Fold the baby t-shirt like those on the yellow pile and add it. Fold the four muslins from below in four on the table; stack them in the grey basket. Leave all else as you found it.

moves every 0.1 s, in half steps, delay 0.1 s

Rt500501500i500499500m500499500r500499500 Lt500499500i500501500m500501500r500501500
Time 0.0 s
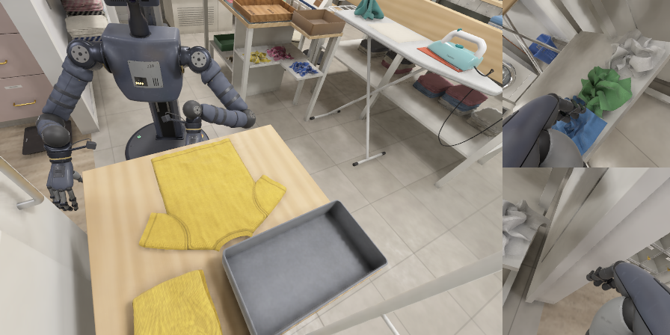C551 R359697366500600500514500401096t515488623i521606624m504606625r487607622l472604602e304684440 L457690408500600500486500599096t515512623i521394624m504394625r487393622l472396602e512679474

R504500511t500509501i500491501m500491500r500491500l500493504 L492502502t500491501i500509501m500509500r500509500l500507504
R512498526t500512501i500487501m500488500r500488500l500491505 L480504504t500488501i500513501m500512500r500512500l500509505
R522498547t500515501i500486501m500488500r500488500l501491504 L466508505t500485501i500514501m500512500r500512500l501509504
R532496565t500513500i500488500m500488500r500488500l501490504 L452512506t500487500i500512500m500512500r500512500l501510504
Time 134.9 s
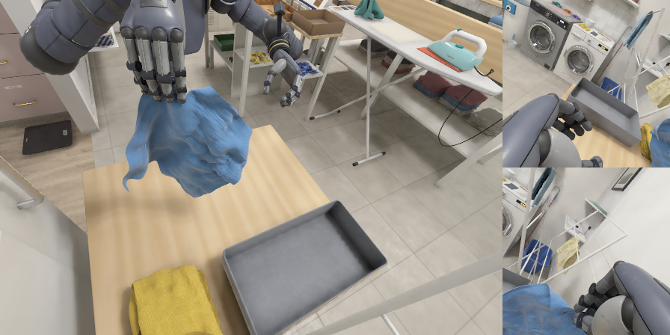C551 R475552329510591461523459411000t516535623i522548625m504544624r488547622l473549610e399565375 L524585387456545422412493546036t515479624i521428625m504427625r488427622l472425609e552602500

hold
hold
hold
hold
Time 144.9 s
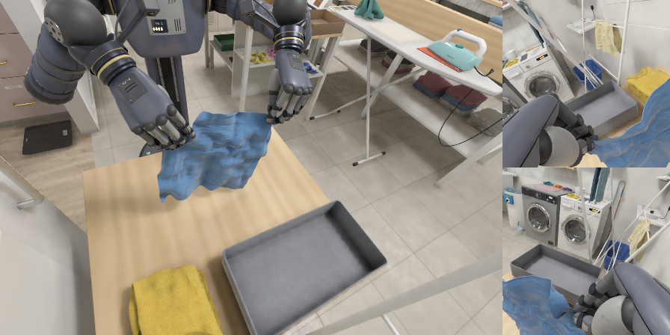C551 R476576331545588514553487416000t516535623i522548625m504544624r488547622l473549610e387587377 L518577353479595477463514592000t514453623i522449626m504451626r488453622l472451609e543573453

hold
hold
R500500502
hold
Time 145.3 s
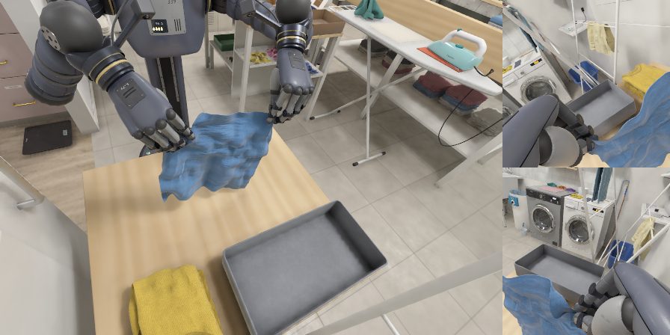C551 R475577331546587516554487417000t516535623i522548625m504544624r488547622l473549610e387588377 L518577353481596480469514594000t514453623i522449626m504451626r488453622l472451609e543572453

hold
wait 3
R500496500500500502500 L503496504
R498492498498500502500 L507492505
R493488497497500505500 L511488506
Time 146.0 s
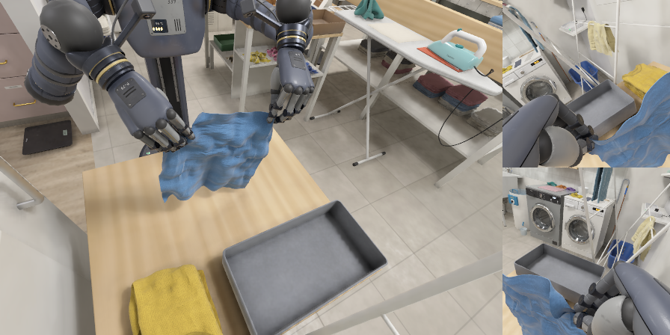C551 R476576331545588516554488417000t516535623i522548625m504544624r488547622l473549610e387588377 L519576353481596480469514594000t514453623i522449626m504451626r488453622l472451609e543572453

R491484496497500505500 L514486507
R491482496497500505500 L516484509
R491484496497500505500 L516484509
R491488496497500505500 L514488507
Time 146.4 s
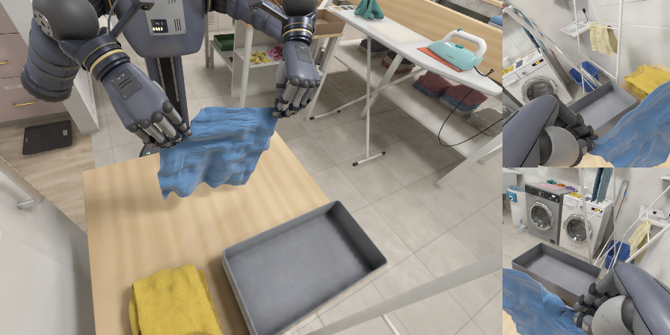C551 R474573331542590514554488417000t516536623i522549625m504544624r488547622l473549610e387585376 L521573355481596479469514594000t514453623i522449626m504451626r488453622l472451609e544571454

R491490496 L513492505
hold
hold
hold
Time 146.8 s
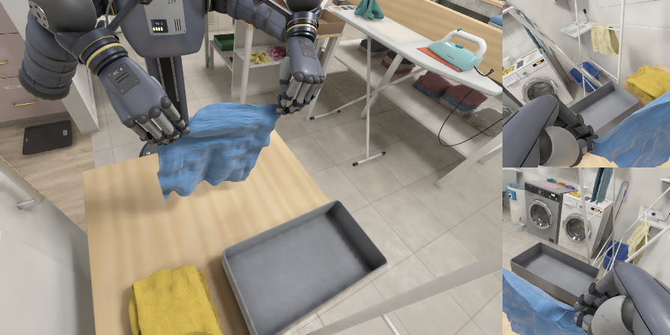C551 R473572331541590513555488417000t516536623i522549625m504545624r488547622l473549610e387583375 L523572355480596479469514594000t514453623i522448626m504451626r488453622l472451609e545570455

hold
hold
hold
hold
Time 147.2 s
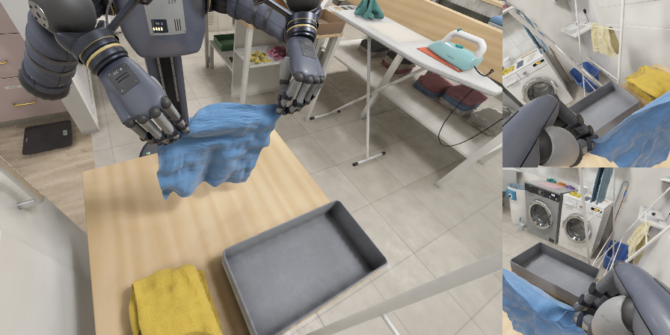C551 R473572331541590513555488417000t516536623i522549625m504545624r488547622l473549610e387583375 L523572355480596479469514594000t514453623i522448626m504451626r488453622l472451609e545570455

hold
hold
hold
hold
R490500510 L499500515502500500500
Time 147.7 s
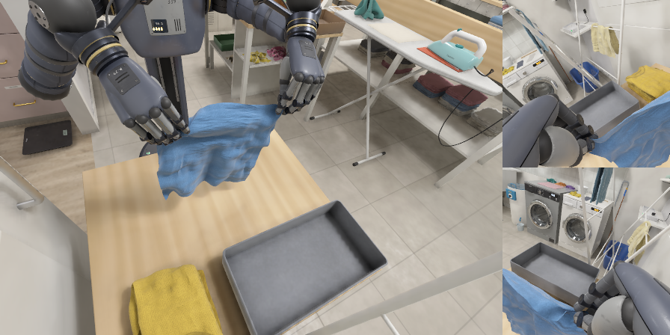C551 R473572331541590514555488417000t516536623i522549625m504545624r488547622l473549610e387583375 L523572355480596479469514594000t514453623i522448626m504451626r488453622l472451609e545570455

R483500528500500502500 L492500530504500499500
R477500546501500504500 L484500550504500499500
R471500559503498504500 L478500564504502499500e523504534
R469502566505498503500 L473504569504502501500e524504536
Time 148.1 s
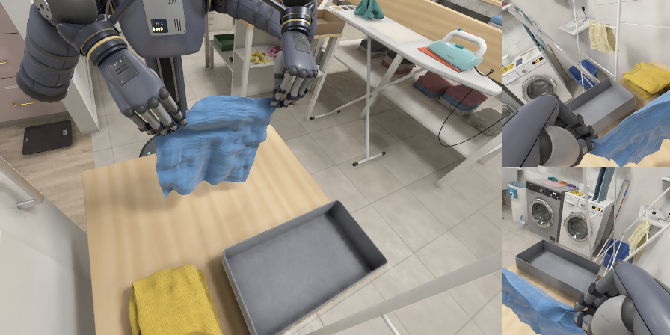C551 R471572336540591514555488417000t516536623i522549625m504545624r488547622l473549610e385585376 L520572361480596481469512594000t514453623i522448626m504451626r488453622l472451609e547571458

R469502566505498503500 L473504567506500501500
R468504564505498503500e468508503 L473504567506500501500
R468504564505498503500e470508504 L473504565506502501500
R467504566505498505500 L469506568506502501500
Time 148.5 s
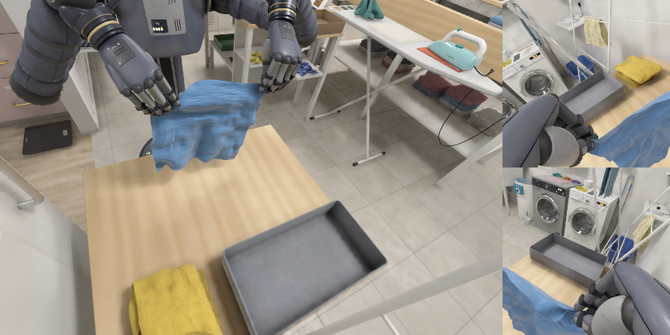C551 R465572352538591517556492418000t516536623i522549625m504545624r488547622l473549610e379589377 L513572377480597484469509595000t514453623i522448626m504451626r488453622l472451609e551572465

R467504566 L471506567506502501500
R466506564505496505500 L471506565507502503500
R464508563505496505500 L471506565509502502500
R464508563505496505500e457494501 L469508566508502500500
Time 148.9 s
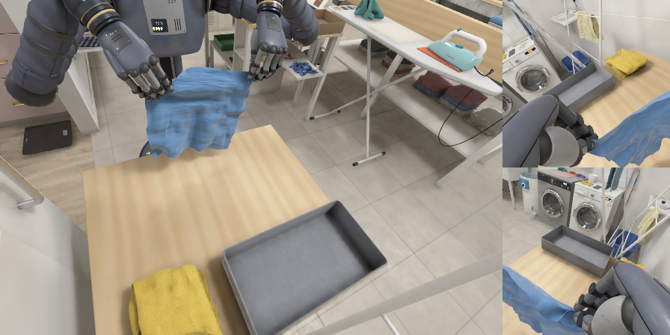C551 R458574366535591520558496419000t516536623i522549625m504545624r488547622l473549610e374591378 L506574390478597488470505595000t514453623i522448626m504451626r488453622l472451609e554573470

R466508562505498503500e445478499 L470508563506502501500
R471506549505498503500e447472499 L476508552506502501500
R481504535 L485506538
R489502517 L494504520
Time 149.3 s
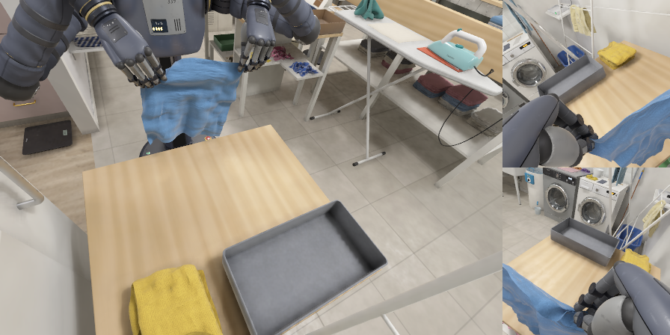C551 R452575378533591523559499419000t516536623i522549625m504545624r488547622l473549610e364588378 L500575402477597492471501596000t514453623i522448626m504451626r488453622l472451609e555573474

hold
hold
R498500498
hold
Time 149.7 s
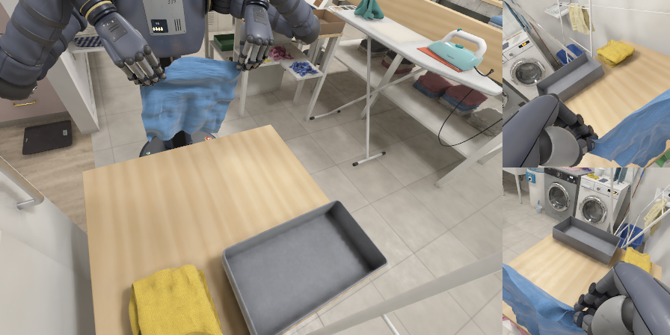C551 R451575379533591524559499420000t516536623i522549625m504545624r488547622l473549610e363588378 L499575404477597492471501596000t514453623i522448626m504451626r488453622l472451609e556573475

R499504496500500502500 L504504499
R504512489 L508512490
R508522478 L514524479
R515534464 L519534465
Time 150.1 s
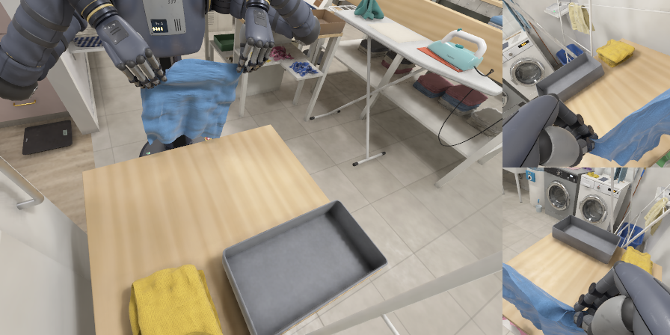C551 R452577378533591524559500420000t516536623i522549625m504545624r488547622l473549610e363588378 L500577402477597493471501596000t514453623i522448626m504451626r488453622l472451609e556574475

R519538453 L524540456
R522536448 L527536452
R523530444 L528530447
R525526442 L529526445500500500500
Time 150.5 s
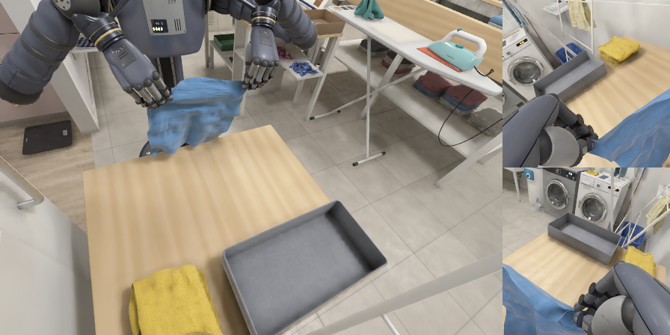C551 R457584369532591524560500420000t516536623i522549625m504545624r488547622l473549610e364592379 L505584393477597493471500596000t514453623i522448626m504451626r488453622l472451609e555578474

R527522441 L531524443
R527524441 L531526445
R525528442500500500500 L529528445502500500500e490504482
R523530444 L528530445e490500480
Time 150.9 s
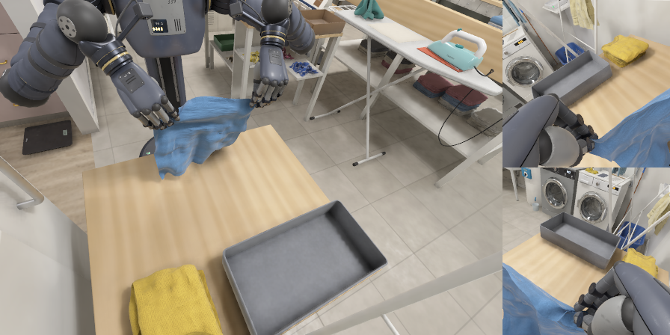C551 R463589357532591525560501420000t516536623i522549625m504545624r488547622l473549610e368593379 L511589381476597493472500596000t514453623i522448626m504451626r488453622l472451609e552580470

R523532444500500502500 L528532447502500500500e488506480
R524536446502498502500 L528538449
R524540448 L529542451502500500500
R522542450500500502500 L527542452502502500500
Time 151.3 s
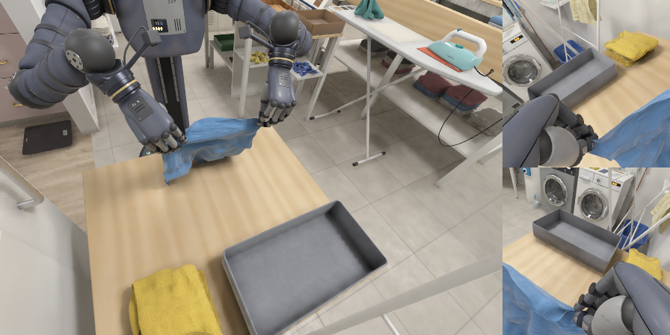C551 R468596346531591527561502421000t516536623i522549625m504545624r488547622l473549610e373594379 L516596370476597495472498596000t514453623i522448626m504451626r488453622l472451609e550581465

R521542451500500502500 L525542454504502499500
R519544451502500502500 L524546456504500501500
R519548453503498504500 L524548456504500501500
R517550456503498504500 L524552458
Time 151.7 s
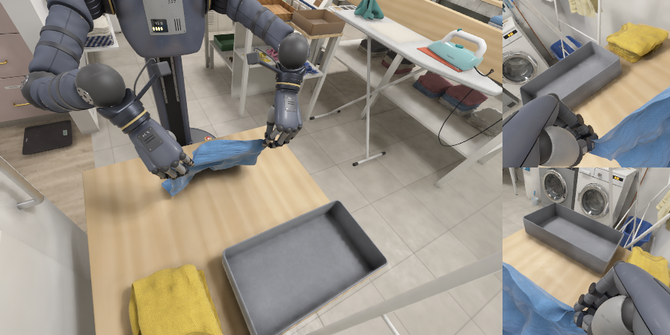C551 R473606336530591529561505421000t516536623i522549625m504545624r488547622l473549610e380594379 L521606360475597498473495596000t514453623i522448626m504451627r488453622l472451609e545584460

R518552458 L523554461504502499500
R516554460502500502500 L521556463504502499500
R515554462503500504500 L519556465504500499500
R513556465 L520558467504500499500
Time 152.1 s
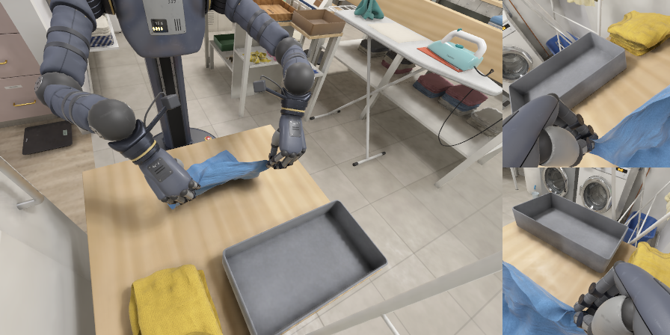C551 R477617327528591531562508422000t516536623i522549625m504545624r488547622l473549610e387594379 L525617352474597501474492596000t514453623i522448626m504451627r488453622l472451609e540586454

R512554469500498502500 L519556472
R507544476 L514544481502500500500
R503530485 L510530488
L505514495
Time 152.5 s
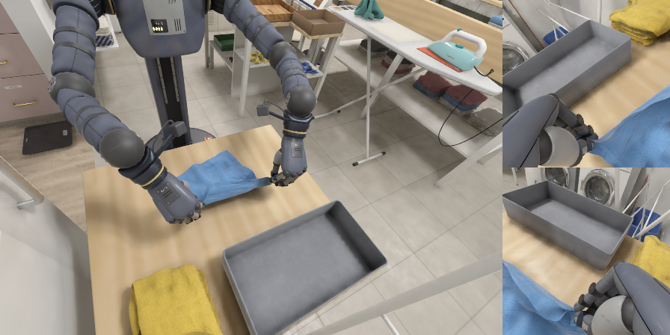C551 R480627322526591533563510423000t516536623i522549625m504545624r488547622l473549610e395594380 L528627346474596503474490596000t514453623i522448626m504451627r488453622l472451609e535588448

R497504496
hold
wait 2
R496502501 L503500504 B501500500
R493502506 L502500508 B503500500
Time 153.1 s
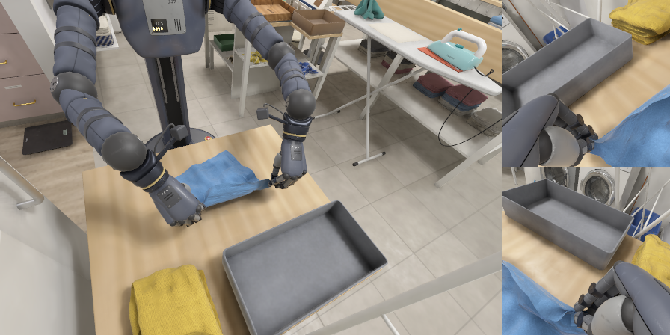C551 R480628322527591532563509423000t516536623i522549625m504545624r488547622l473549610e396594380 L528628346474597503474490596000t514453623i522448626m504451627r488453622l472451609e534588448

R491502508 L499502513 B505500500
R490502510 L497502515 B507500500
R487502515 L495502517 B510500500
R486502519 L492502522 B512500500
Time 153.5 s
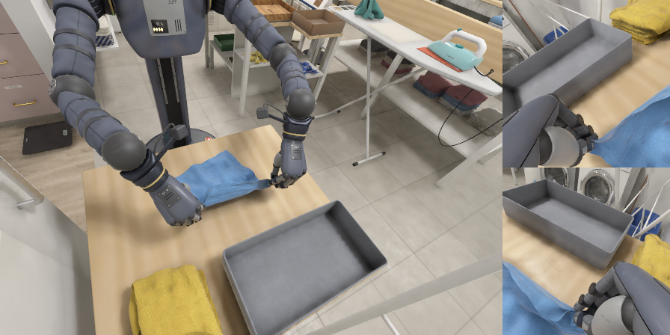C551 R480628322527591532563509423000t516536623i522549625m504545624r488547622l473549610e394595379 L528628346474597503474490596000t514453623i522448626m504451627r488453622l472451609e536589448

R484502522 L491502526e521504524 B514500500
R484500524 L492502528 B514500500
R483502526 L492500528 B515500500
R483500528e468510503 L490502531 B516500500
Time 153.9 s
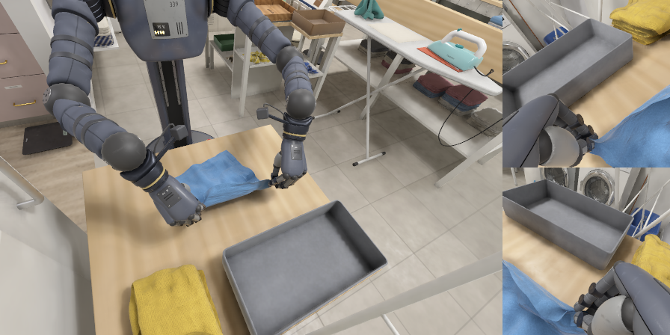C551 R480628322527591532563509423000t516536623i522549625m504545624r488547622l473549610e391599375 L528628346474597503474490596000t514453623i522448626m504451627r488453622l472451609e542590447

R483500528 L488502531 B516500500
R482500524 L490502529 B515500500
R482502524 L491500526 B514500500
R484500522 L491500526 B513500500
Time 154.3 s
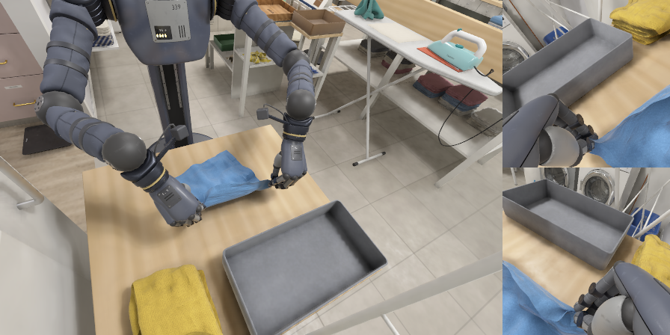C551 R480628321527591532563509423000t516536623i522549625m504545624r488547622l473549610e388602369 L528628346474597503474490596000t514453623i522448626m504451627r488453622l472451609e548592446

R488500519 L492500522 B511500500
R489502515 L495500517 B509500500
R490500512 L497500515 B506500500
L498502511 B504500500
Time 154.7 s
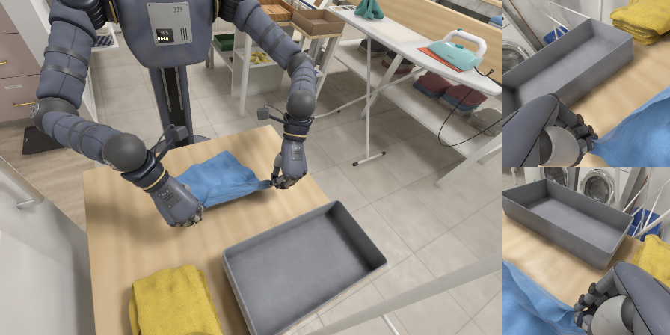C551 R480628321527591532563509423000t516536623i522549625m504545624r488547622l473549610e386604366 L528628345474597503474490596000t514453623i522448626m504451627r488453622l472451609e552593445

R495500503
L503500504
hold
hold
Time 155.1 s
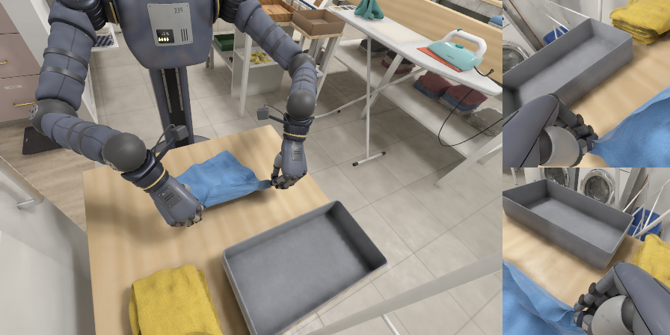C551 R480628322527591532563509423000t516536623i522549625m504545624r488547622l473549610e386604365 L528628346474597503474490596000t514453623i522448626m504451627r488453622l472451609e553594445

hold
R494494501500496500500 L491492506498496498500
R486488501502494502500 L479482515495494497500
R476482503502490502500 L467474527491490498500
R471482508502486502500 L460472533489486496500
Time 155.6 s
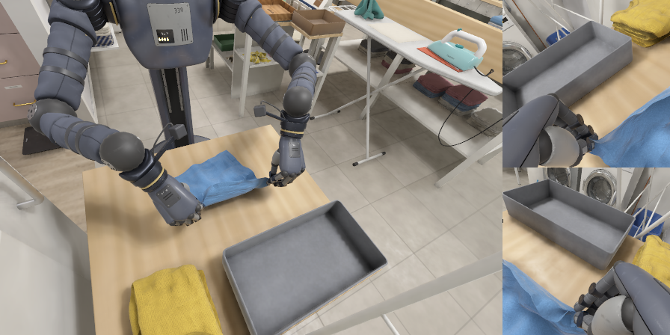C551 R479627322526591534564510424000t516536623i522549625m504545624r488547622l473549610e385604365 L526626347475597500472492596000t514453623i522448626m504451627r488453622l472451609e554594446

R468484513503486504500 L457476538487484495500
R468488515501488504500 L455484540487486495500
R467492519501492504500 L454490542487488495500
R466496525501494506500 L456494546484488493500
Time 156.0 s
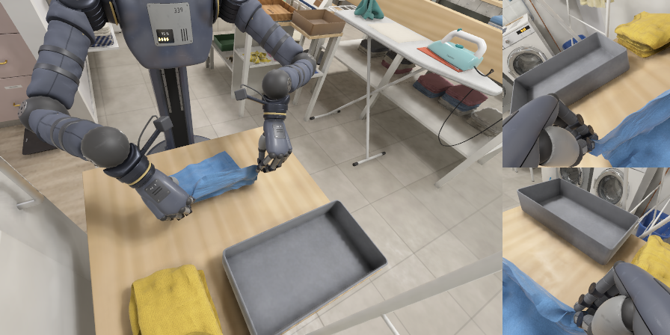C551 R473623324521591537571512431000t516536623i522549625m504545624r488547622l473549610e381602365 L517621354479597488462503592000t514453623i522448626m504451626r488453622l472451609e555596452

R466496532501494506500 L455496548482488493500
R466498534501494504500 L457498548484490493500
R473498528501496504500 L465498538489492494500e496514509
R480500521 L475500528491494496500e497508505
